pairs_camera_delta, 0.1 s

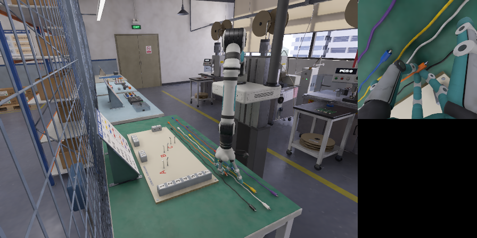R 240 278 987, 3 93 36, -97 12 -21, 7, tips 0 -11 144, 107 -34 134, 6 11 145, -6 9 144, -102 -33 138. Base. Camera 1443, -4 -93 -36

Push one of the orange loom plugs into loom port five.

position x=+0 y=-20 z=-6 rotation rx=+0.0 ry=-0.1 rz=+0.0 grip=-2 thumb thumb_x=+0 thumb_y=+23 thumb_z=-17 index index_x=-6 index_y=+2 index_z=+5 middle middle_x=-13 middle_y=-19 middle_z=-15 ring ring_x=+12 ring_y=-17 ring_z=-14 little little_x=+1 little_y=+0 little_z=+1 | base forward=+0 left=+0 turn_left=+0.0
